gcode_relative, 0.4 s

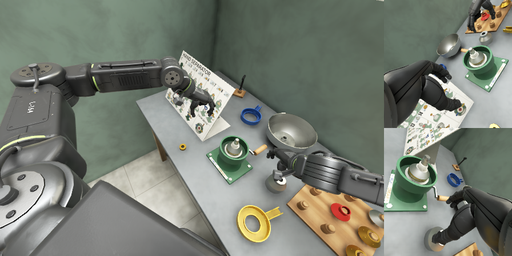R 460 -102 920, 0 0 -100, 93 38 0, 69, tips 13 -2 104, 20 81 105, 5 80 105, -8 33 55, -18 33 50. L 503 197 1000, 0 0 -100, -64 77 0, 46, tips 12 -10 105, 20 -68 105, 5 -69 105, -8 -34 55, -18 -33 50. Base. Head 28 50. Camera 122 36 1416, 56 30 -77, 47 -88 0

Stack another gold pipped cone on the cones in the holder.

T1 G91 G1 X-13.8 Y-42.6 Z-5.0 A-0.1 B0.1 C7.2 S69.8
T2 G91 G1 X0.1 Y0.4 Z-0.2
